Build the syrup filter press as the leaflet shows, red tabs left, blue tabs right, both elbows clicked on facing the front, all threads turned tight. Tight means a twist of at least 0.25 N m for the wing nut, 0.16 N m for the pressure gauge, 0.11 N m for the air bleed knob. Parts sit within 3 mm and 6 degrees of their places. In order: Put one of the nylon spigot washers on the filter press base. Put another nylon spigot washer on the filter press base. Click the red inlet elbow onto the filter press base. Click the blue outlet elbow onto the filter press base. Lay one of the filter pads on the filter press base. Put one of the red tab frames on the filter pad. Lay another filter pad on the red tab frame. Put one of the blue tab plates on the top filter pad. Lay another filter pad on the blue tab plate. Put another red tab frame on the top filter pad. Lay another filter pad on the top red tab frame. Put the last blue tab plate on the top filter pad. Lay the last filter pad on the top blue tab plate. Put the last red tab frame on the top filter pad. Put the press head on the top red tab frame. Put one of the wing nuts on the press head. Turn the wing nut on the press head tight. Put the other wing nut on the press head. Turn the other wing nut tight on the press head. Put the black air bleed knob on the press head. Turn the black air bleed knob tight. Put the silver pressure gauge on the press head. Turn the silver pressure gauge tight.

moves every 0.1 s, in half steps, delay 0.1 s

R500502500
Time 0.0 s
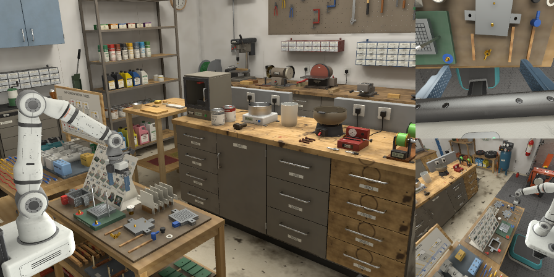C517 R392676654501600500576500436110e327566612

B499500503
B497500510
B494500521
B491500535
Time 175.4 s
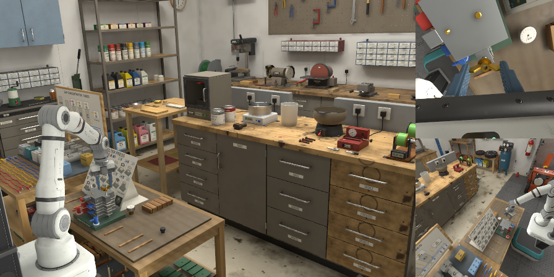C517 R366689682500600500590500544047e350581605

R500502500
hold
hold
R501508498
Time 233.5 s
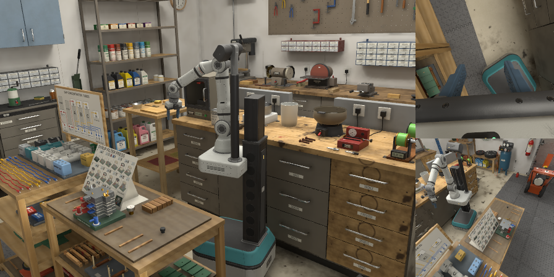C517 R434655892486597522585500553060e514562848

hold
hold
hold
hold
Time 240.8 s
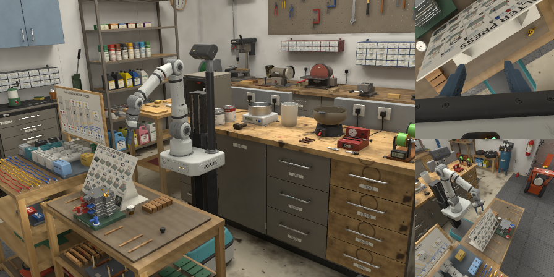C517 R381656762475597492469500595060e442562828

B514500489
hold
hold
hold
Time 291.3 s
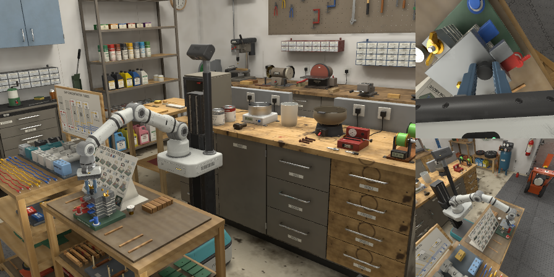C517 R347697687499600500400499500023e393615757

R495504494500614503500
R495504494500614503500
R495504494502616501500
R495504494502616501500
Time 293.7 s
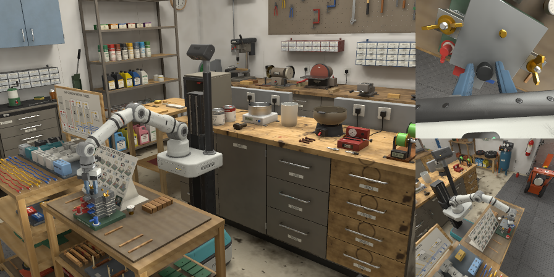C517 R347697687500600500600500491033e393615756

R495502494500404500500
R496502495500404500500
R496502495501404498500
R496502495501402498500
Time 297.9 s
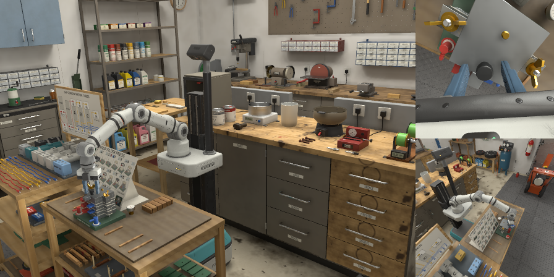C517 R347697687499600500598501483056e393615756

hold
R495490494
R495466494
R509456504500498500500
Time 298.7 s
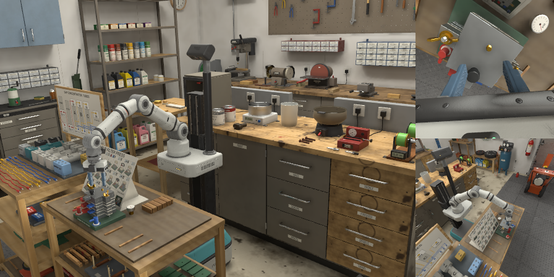C517 R356689694499600500599501486056e398603762

R592526554501492498500
R595540534501492498500
R591556508501492498500
R583570482501492498500
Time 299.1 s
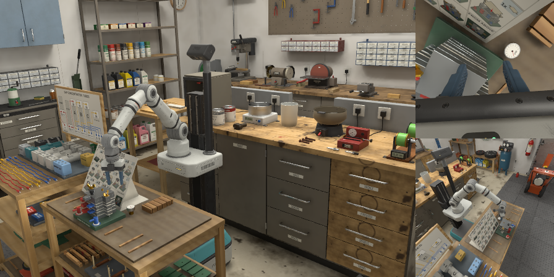C517 R376695703499600500600501492056e408590769

R573578462501492498500
R556574462
R532570474501496498500
R512550487
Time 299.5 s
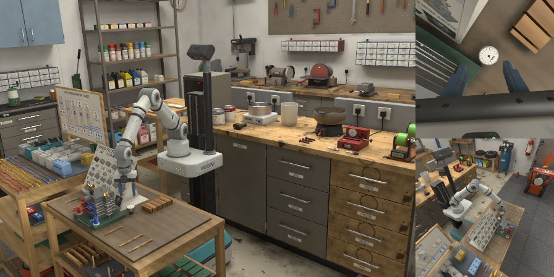C517 R390711697500600501600500496056e413597759

R502526494
hold
hold
hold
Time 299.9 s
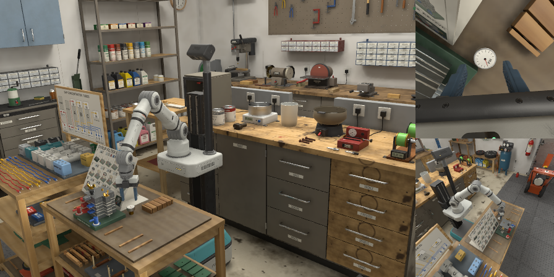C517 R391714697500600501600500497056e413598758

R498522496
R500542497
R500558497500500500500
R500560497
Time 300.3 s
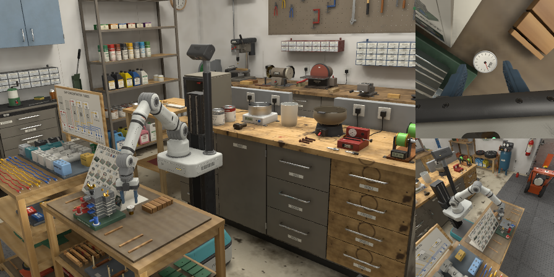C517 R391721697500600501600500497056e412602756

R500550497
R498536496
R498518496
hold
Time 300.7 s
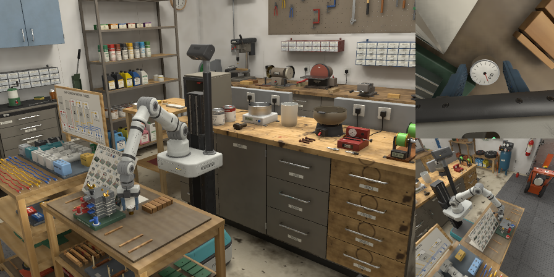C517 R391728697500600500600500497056e411606753

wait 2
R497504498500500500460
R497504498500500500460
R498504496500500500460
R500502497500500500460
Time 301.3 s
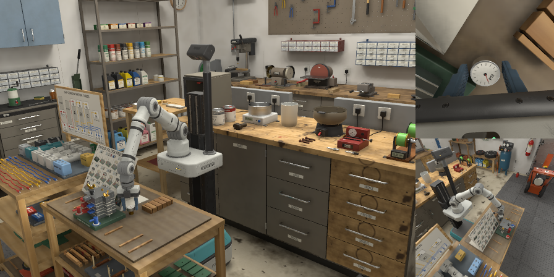C517 R391728697500600500600500497044e411606753

R500502497500500500460
R498502496500500500490
R498500496500500500490
R498480496500492500490
R497458498500480500500
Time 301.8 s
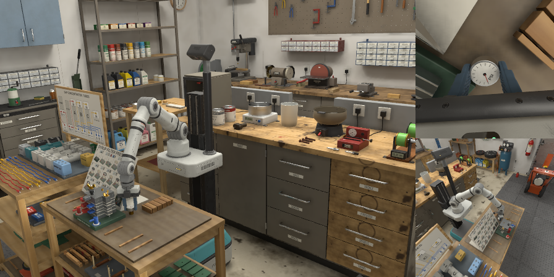C517 R391728697500600500600500497042e412605754

R492450497500452500500
R488454496500424500500
R484458495501406498500
R482460497501402498500
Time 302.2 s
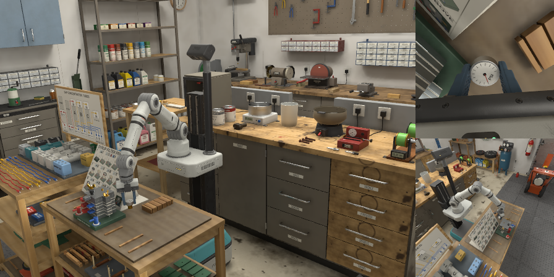C517 R390717697500600500593500537042e412600757

R481460496498402499500
R481460496498402499500
R481460496500402500500
R480462497500402500500
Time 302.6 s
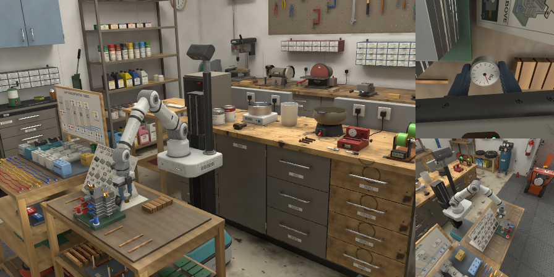C517 R386708697500600500546500589042e412596761

R481462496500402500500
R481460496500402500500
R481460496500402500500
R480462497500402500500
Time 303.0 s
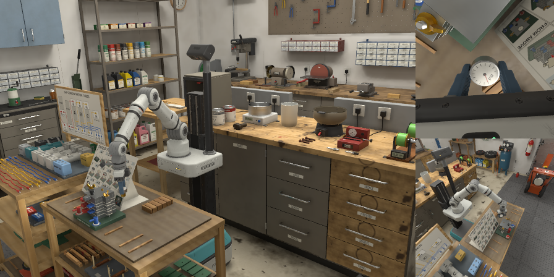C517 R383700697500600500478500598042e411593764

R478460496500400500500
R477462498500400500500
R475464496501402498500
R474464495501402498500
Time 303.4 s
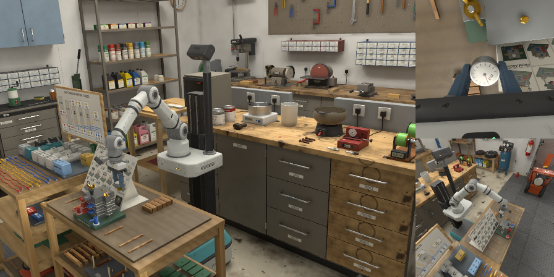C517 R378691697500600500420500560042e410591766

R471466496500402500500
R468468496500402500500
R464474495500402500500
R459482494500400500500
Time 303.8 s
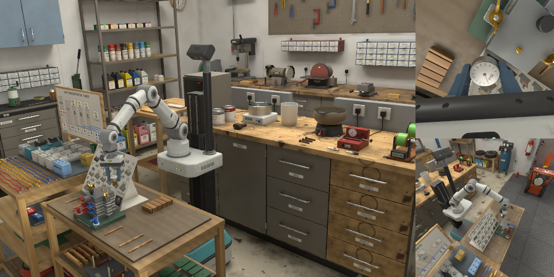C517 R373684697500600500400500502042e409591767

R454494495500400500500
R452504497500402500500
R454512495500402500500
R456516495500404500500
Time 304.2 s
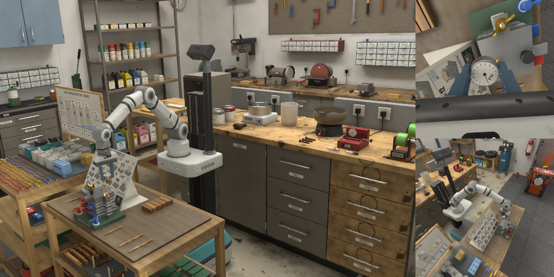C517 R365682697500600500423500437042e405594767

R464524495500420500500
R474530495500440500500
R485522496500468500500
R494508495500488500500
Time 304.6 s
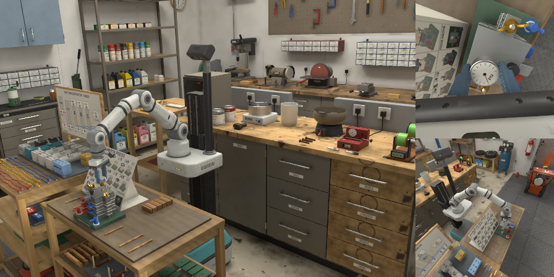C517 R358687697500600500470500405042e401598765

hold
R498502496
hold
R498510496
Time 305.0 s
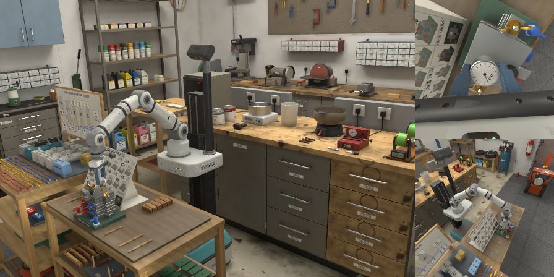C517 R357688697500600500475500403042e400598765

R498516496
R498522496
R498518496
R498514496
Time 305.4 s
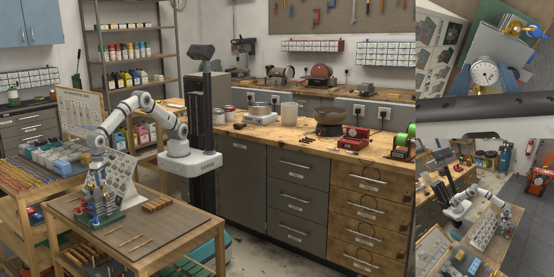C517 R357690697499600500475500403042e400599765

R496512495
R496510495
R496508495500506500500
R496508495500544500500
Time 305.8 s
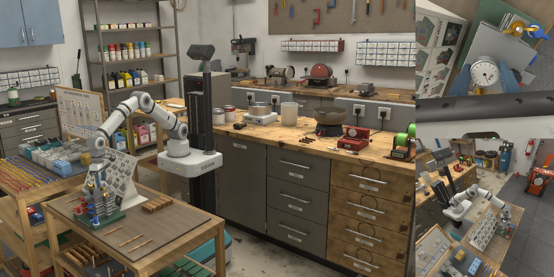C517 R357692697500600501475500403042e400600764

R496508495500586500500
R496508495502608501500
R496508495502612501500
R496508495502612501500
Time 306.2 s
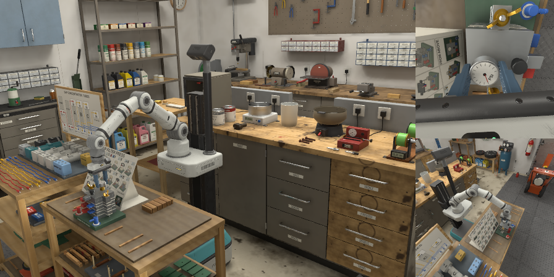C517 R357692697500600500425500434042e400600764

R496508495502612501500
R496508495502614501500
R496508495502614501500
R496508495502612501500
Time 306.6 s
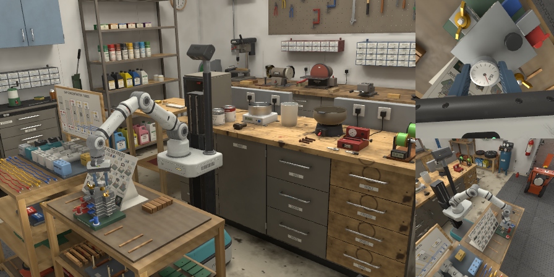C517 R357692697500600500400500508042e399600764

R496508495502612501500
R496508495502614501500
R496508495503614500500
R496508495503612500500
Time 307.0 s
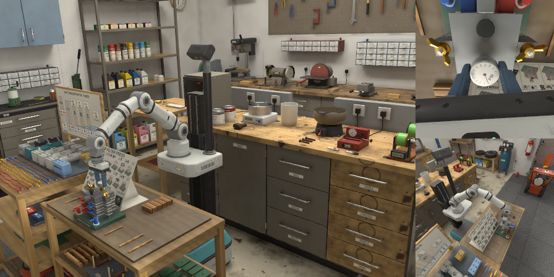C517 R357692697500600500429500570042e399600764

R496508495502612501500
R498508496502614501500
R498508496502614501500
R498508496503612500500
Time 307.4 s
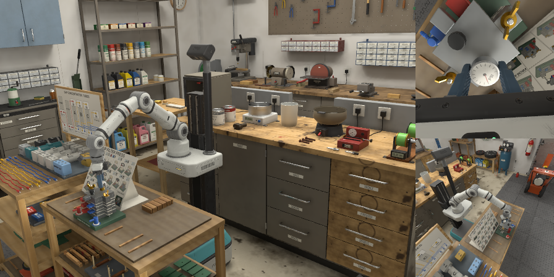C517 R357692697501600499500501600042e399600764

R498508496503612500500
R498508496503612500500
R498508496503614500500
R498508496503614500500
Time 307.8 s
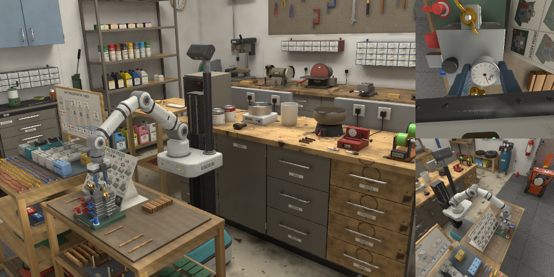C517 R357692697500600498578501562042e400599765

R498508496503612500500
R498508496501612498500
R498508496501606498500
R498508496502568497500
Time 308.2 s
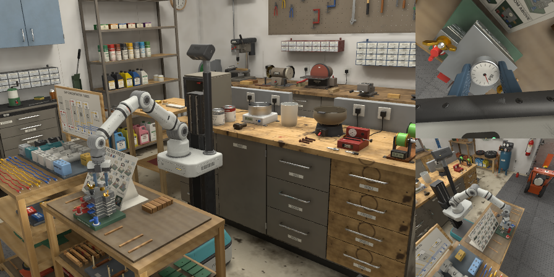C517 R357692697499600499600501497042e400599765

R498508496501528498500
hold
hold
R497504498500500500500
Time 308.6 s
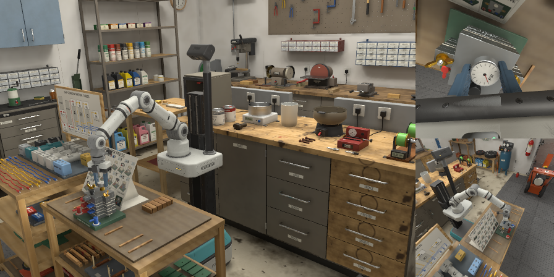C517 R357692697499600499594501467042e400599765

hold
hold
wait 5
R497504498500500500510
R498506496501500498509
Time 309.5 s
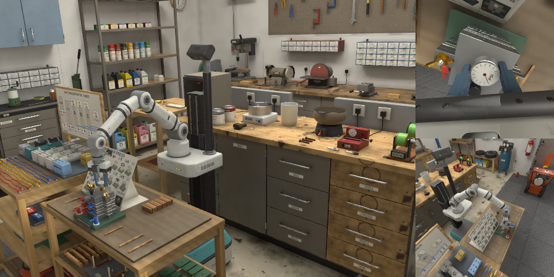C517 R357692697498600499594501467042e400599765

R498508496501490498500
R498506493500452497500
R496504495500412497500
R496502495500392500500
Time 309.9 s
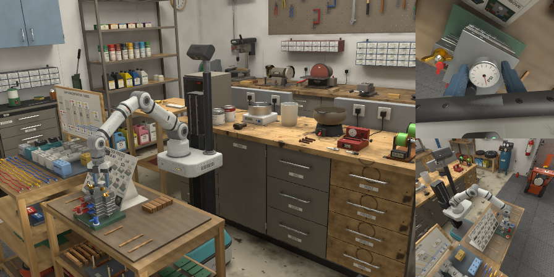C517 R357693697500600499600500498051e399600764

R498502496500386500500
R498502496500384500500
R495502496500386500500
R495504496500386500500
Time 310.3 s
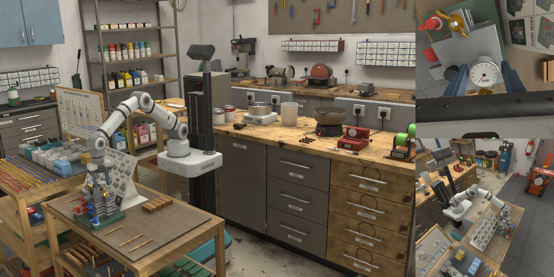C517 R357693697500600499576500565051e399599764

R498502496501386498500
R498502496501386498500
R498502496500386497500
R498504496498384499500
